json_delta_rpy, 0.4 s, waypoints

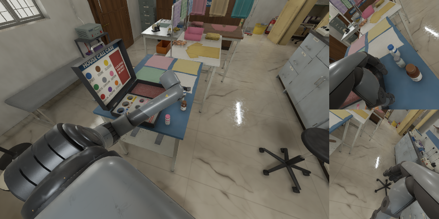R 377 -261 369, -1 -1 -100, 100 -1 -1, 96, tips 17 -13 122, 29 106 123, 6 107 125, -18 107 121. L 592 317 127, -1 -1 -100, -90 -43 1, 47, tips 16 -15 124, 26 -78 125, 6 -79 125, -13 -40 67. Base. Head 35 49. Camera 114 45 636, 54 38 -75, 58 -82 0

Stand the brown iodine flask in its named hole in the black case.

{"right": {"position": {"x": -0.9, "y": -0.8, "z": 0.6}, "rotation": {"roll": 0.4, "pitch": -0.5, "yaw": 0.3}}, "left": {"position": {"x": 48.7, "y": -51.3, "z": -10.0}, "rotation": {"roll": -0.1, "pitch": -0.5, "yaw": -7.8}, "thumb": {"thumb_x": 0.1, "thumb_y": 0.3, "thumb_z": 0.0}, "index": {"index_x": 0.3, "index_y": 0.0, "index_z": 0.0}, "middle": {"middle_x": 0.0, "middle_y": -0.1, "middle_z": 0.0}, "ring": {"ring_x": -0.2, "ring_y": 0.2, "ring_z": -0.9}}}
